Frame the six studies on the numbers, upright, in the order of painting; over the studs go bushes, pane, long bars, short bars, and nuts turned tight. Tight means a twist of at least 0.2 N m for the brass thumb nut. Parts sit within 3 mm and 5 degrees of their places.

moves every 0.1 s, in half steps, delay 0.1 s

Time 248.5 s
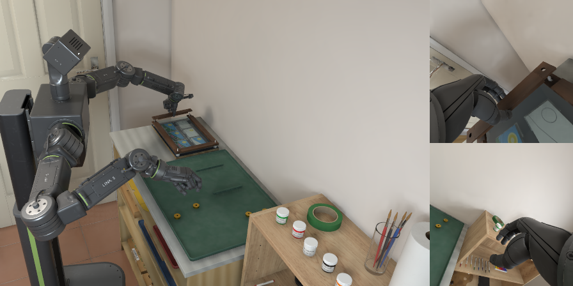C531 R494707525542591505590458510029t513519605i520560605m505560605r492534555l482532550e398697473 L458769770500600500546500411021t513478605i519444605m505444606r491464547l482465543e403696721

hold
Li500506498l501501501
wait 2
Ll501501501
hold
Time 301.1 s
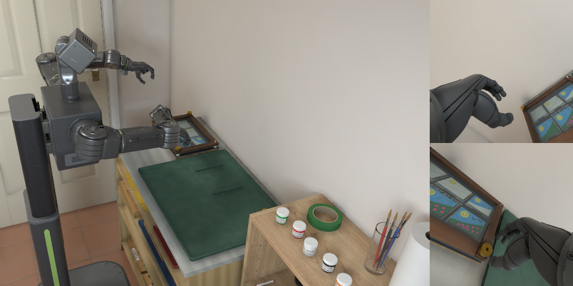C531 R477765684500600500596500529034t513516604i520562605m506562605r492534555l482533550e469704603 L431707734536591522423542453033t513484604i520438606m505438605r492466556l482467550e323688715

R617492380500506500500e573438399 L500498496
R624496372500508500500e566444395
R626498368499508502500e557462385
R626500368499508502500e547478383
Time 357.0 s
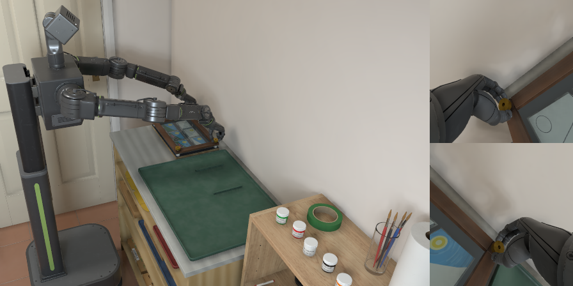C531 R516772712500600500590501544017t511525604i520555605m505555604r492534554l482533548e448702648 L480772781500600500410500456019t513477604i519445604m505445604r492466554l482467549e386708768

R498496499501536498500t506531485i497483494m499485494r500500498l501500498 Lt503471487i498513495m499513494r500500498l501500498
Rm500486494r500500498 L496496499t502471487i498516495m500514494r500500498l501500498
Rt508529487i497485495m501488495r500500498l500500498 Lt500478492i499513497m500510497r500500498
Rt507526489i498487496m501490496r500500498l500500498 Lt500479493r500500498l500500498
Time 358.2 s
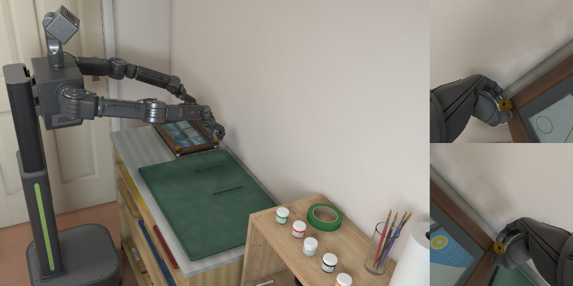C531 R516772712500600499581501558023t511521604i519558605m504557604r492534551l482533546e448704646 L480772781500600500419500442024t513480604i519442605m504444604r492467551l482467546e387708766

Ri500504501m501505501l500499502 Li500499500
Rt501497500i500501500m501502501r500500503
Lt500501500m500499500r500500502l500500501
Rt501503500i501498500m500498500r500500502l500501503e498498510 Lt499498500i501503500m501501501r500500504l500500504
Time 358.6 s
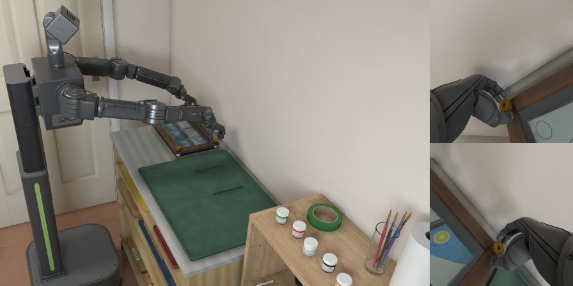C531 R516772712500600499579501561031t512517604i519561605m505561605r492534554l482532548e448704646 L480772781501600500421500439027t514481604i519441605m504441605r492467552l482467546e388708766

R496498499501504498500t501505500i501496500m500495500l500501502 L494498498500504500500t499496501i501505500m501504501
R496498499501508498500 L494498498500508500500t499496500
R494498500502514501500t501504500i500496500m500496500 L494498498500514500500t499496500i500503500
R494498500500520500500t500499500i500498500m500499500 L496498499500520500500t500493498i499503499m500503498
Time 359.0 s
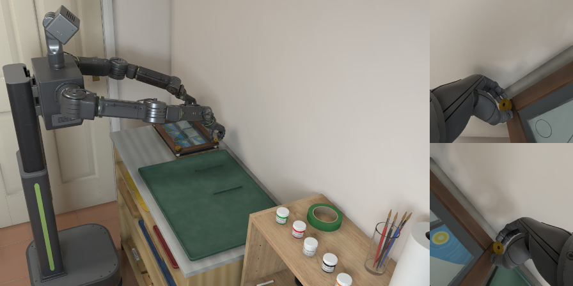C531 R516772712500600500581500558022t512521604i520557605m505556605r492534555l482533550e449703646 L480772781500600500419500442021t513478605i520445605m505445606r492467555l482467550e387708766

R494498500500542500500t501507499i499498500m500497499 L496498499500542500500t501483494i498508497m500508496r500500498l500500498
R494498498500560500500t502520494i498492498m500491497r500500498l500500498 L494498498500560500500t502477492i498511496m500510495
R494496498501554498500t504531487i498486495m499485493l501500498 L496496500500554500500t501477492m500510496r500500497l501500498
Rt505530486i498485494m499485493r500500497 L496496500501534498500t501475490i499513496m499512495l501499498
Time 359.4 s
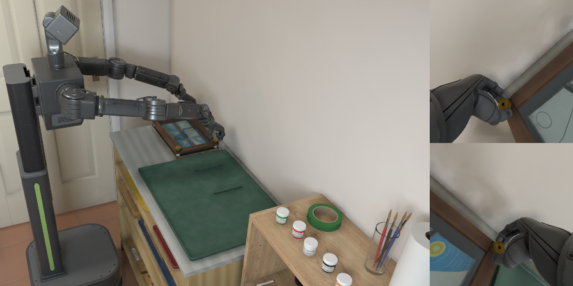C531 R516772712500600500593500536018t511524604i520555605m505554605r492534554l482533548e448701649 L480772781500600500407500464017t514476604i519446605m505446604r492467553l482467548e385709768

Rt505531486i498483494m499483493l501501498 Lt501473488i498514495m499514494r500500498
R497496497500506500500m500484493r500500498l500500498 L496496499t501472487i498514495r500500498l500500498
Rr500500498l500500498 Lt501474489m500512495r500500498l500500498
Rt505526490i498487496m500488495r500500498l500500498 Lt500477491i499512496m500511496r500500498
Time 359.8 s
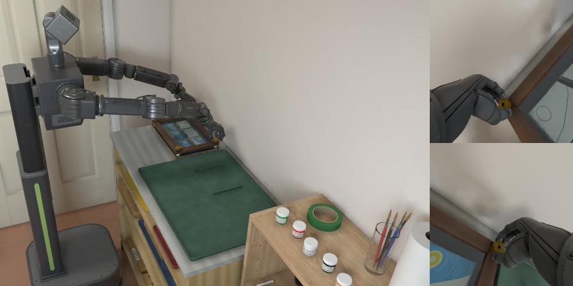C531 R516772712500600500596500530017t511525604i520554605m506553605r492534551l482533546e448701650 L480772781500600500405500470016t514475604i520447605m505446605r492467551l482467546e384709769

R496496499t504520493i498491497m499491496r499500498 Lt499480493i499510497m500509496r500500498l500500498
Rt504514495i499493498m499493497r499500498l500500498 Lt499484494i499507497m500507497r500499498
Rt503510497i499495499m499495498r500500498l500501498 Lt498488496i498505498m500505498l500499498
R496496499500490500500t501505499i500497499m500497499r500500499l500500499 L496498499500492500500t499494498i499503499m500503499l500499500
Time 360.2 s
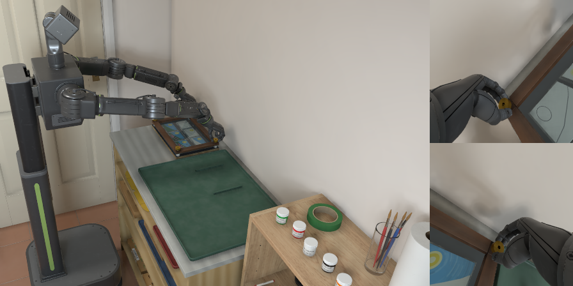C531 R516772712500600500596500529018t512524604i520555605m506554605r492534549l482534544e448701650 L480772781500600500405500470017t514476604i520446605m505446605r492466548l482466544e384709769

R496496499500476500500t499501500i500499500m501500500r500500501l500500501 L498496499500478500500t500499500i500501500m500501500r500501501l500500501e513490488
R496498499500458500500t499500500i500501500m501501500 L498496499500458500500t501500500i501500500m500499500r500501501
R496498499500442500500t500500499i500502500m500502500 L496496499500442500500t500501500i501499500m500498500
R496498499500444500500t500499500i500502500m500502500 L496498499500444500500t501501500i500497500m500498500
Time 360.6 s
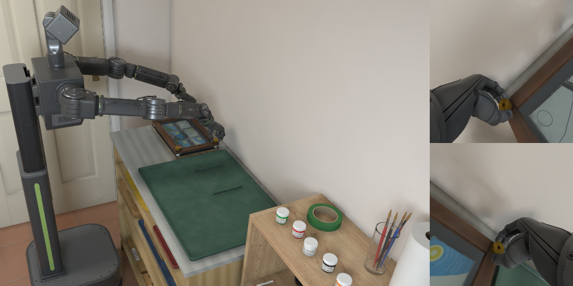C531 R516772712500600500589501546022t511522604i520556605m506556605r492534550l482534545e448702648 L480772781500600500411500454021t514479604i521445605m505444605r492467549l482466545e386708768

R496496499501460498500t500498500i500503500m500502500 L496498499500460500500t500501500i500497500m500497500
Rt500495500i500504500m500505500r500500502l500500501 Lt500504500i499495500m500496500r500500503l500500501
Rt501496500m500504500 Lt499503500l500500503
R494498498500498500500t501498500l500500501
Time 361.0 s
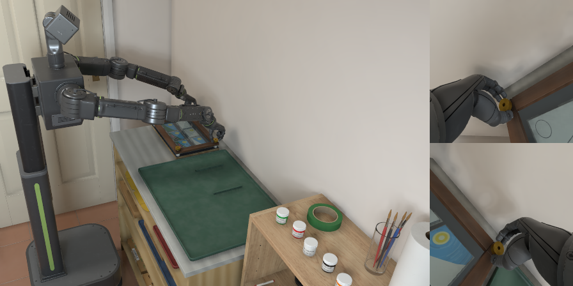C531 R516772713500600500580500561028t511519604i520560605m506559605r492534551l482534545e448704646 L480772781500600500421500439027t514481604i520441605m505441605r492467551l482466545e388708766

Rr500500502l500500501 Lt499501500r500500502
Rm499500500l500500501 Ll500500501
Rr500500502l500500501 Lr499500503l500501503
Rt500502500i500497500m500497500r500500503l501499504 Lt500497500i500502500m500503500
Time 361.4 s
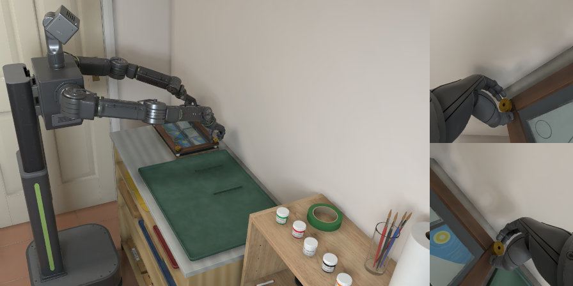C531 R516772712500600500579500561031t512517604i520561605m505561605r492534553l481534547e449704646 L480772781500600500421500439030t513482604i520440605m505439605r492467553l482467548e388708765

R496498499500504500500t500504500i500495500m500495500 L496498499500504500500t500496500i500504500m500505500
R496498499500508500500m500495500 L496498499500508500500t500496500m500505500r500499501
R496496499500514500500t500504500i500496500m500496500 L496498499500514500500t499496500i500504500m500504500
R494496498500520500500t500503500 L494498498500520500500t499501500i500501500m500501500
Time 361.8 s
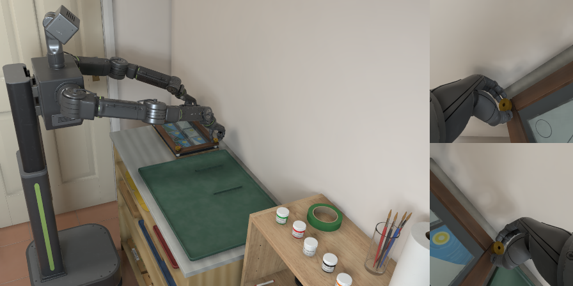C531 R516772712500600500581500558022t512521604i520556605m505556605r492534556l482533550e448704646 L480772781500600500419500442022t513479604i520444605m505444605r492466556l482467550e387708766

R494496498500542500500t501500500i500499500e496484522 L494498498500542500500t501488497i499504499m500505498r500500499l501500499
R494498498500560500500t502512497i499494498m500493497r500500499l500500499 L494498498500560500500t502478492i499509497m499510495r500500497l501500498
R494496498501554498500t503525491i498487496m499487494r500500497l500500498 L494498498501554498500t501482494i499508498m500509496
Rt504532486i497483494m499483492 L496496499501534498500t501481493i499509497m500510496l501500498
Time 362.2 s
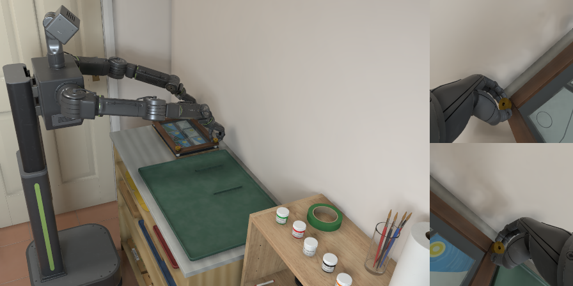C531 R516772712499600500593501536018t512523604i520554605m505554605r492534555l482533549e448701649 L480772781499600500407499464018t514476604i520445604m505445604r492466553l482467549e385708768

R497496497501516498500l501500498 Lt500480493m500510496r500500498l501500498
R497496497t505528488r500500498l501501498 Lr500500498
Rt504522492i498487496m499488495r500500498 Lr500500498l500500498
Rt503516495i499491497m499491497r500500498l500500498
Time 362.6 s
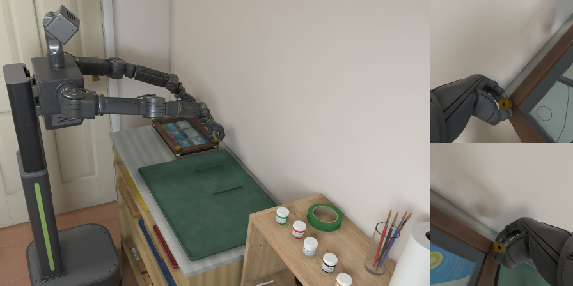C531 R516772712500600500596500530017t512524604i520554605m505553605r492534552l483533547e448701650 L480772781500600500405500470018t514476604i520445604m505446604r492466551l483467547e385709769

Rt503512497i499493498m500493498r500500498l500500498 Lr500500498l500500498
R497496497500492500500t501506499i499496499m501497499r500500499l500500499 L496496499500492500500t500489497i499504499m500505498r500500499l500500499
R497496497500476500500t500501500i499500500m500500499r500500501l500500501 L498496499500478500500t499500500i500501500m500500501r500500501l500500501
R494498498500458500500t499500500i500501500 L498496499500460500500t500501500i500499500m500499500
